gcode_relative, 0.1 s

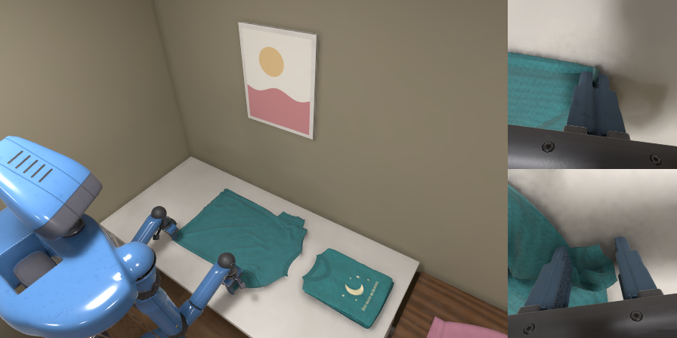R 434 -247 817, 7 0 -100, -100 4 -7, 46. L 478 220 824, 17 0 -99, 1 100 0, 4. Base. Camera -164 -958 2286, 58 50 -64, 60 -79 -8

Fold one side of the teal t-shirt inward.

T1 G91 G1 X-0.4 Y-0.7 Z0.3 A0.0 B-0.2 C0.0 S43.1
T2 G91 G1 X0.0 Y0.0 Z0.0 A0.0 B0.0 C0.0 S0.0
